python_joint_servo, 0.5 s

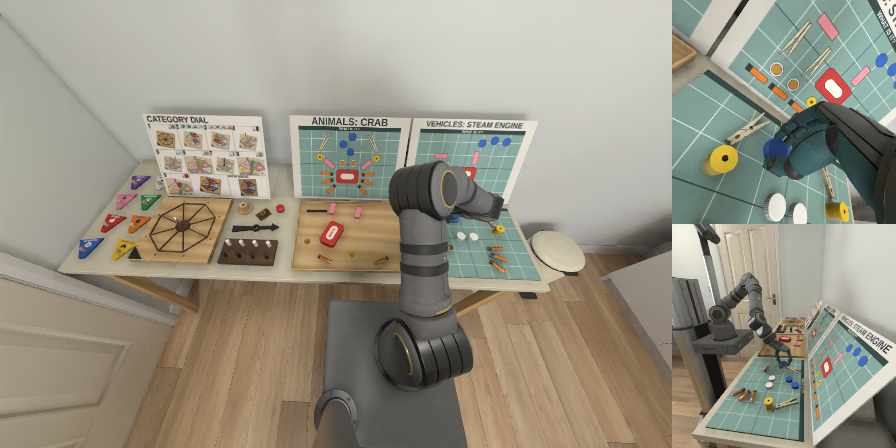R joints -17 47 -59 112 -78 -42 89, 483 -214 66, 0 0 -100, 97 -23 0, 24, tips 13 20 104, 18 57 105, 3 56 105. Torso joints 480. Base. Camera 11 162 700, 56 2 -83, 4 -100 0
arm.servo_j([-0.294, 0.826, -1.031, 1.962, -1.367, -0.733, 1.545])
arm.gripper.move(0.024)
arm.move_thumb(0.013, 0.020, 0.104)
arm.move_index(0.018, 0.057, 0.105)
arm.move_middle(0.003, 0.056, 0.105)
torso.move(0.480)
base.move(0.000, 0.000, 0.000)

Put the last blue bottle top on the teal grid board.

arm.servo_j([-0.011, 1.001, -0.961, 1.731, -1.340, -0.845, 1.502])
arm.gripper.move(0.009)
arm.move_thumb(0.014, 0.034, 0.101)
arm.move_index(0.017, 0.048, 0.103)
arm.move_middle(0.004, 0.052, 0.104)
